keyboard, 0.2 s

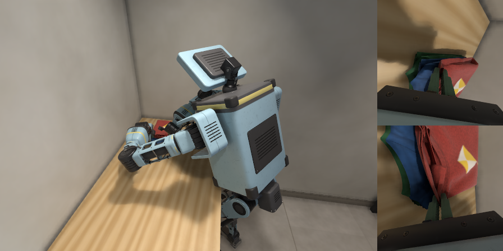R -95 804 1119, 0 74 67, 7 -67 74, 7. L -251 806 1135, 13 74 66, 8 -67 74, 7. Base. Camera 1650, 0 54 84, 100 -1 0

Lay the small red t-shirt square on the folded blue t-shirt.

R> z18 L> z18
